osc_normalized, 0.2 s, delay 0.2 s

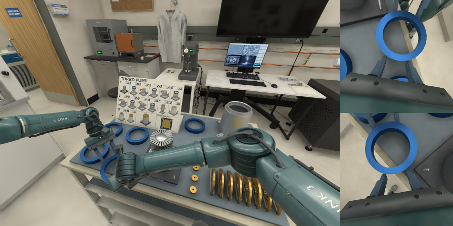R 347 245 41, 25 37 -90, 82 -57 0, 52. L 428 363 46, -25 -36 -90, -83 56 0, 52. Base. Head 11 34. Camera 116 18 547, 81 16 -57, 20 -98 0

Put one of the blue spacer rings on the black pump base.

[0.004, -0.015, 0.215, 0.000, 0.000, 0.000, 0.08, 0.006, -0.019, 0.218, 0.000, 0.000, 0.000, 0.09, 0.000, 0.000, 0.000, 0.000, 0.000]
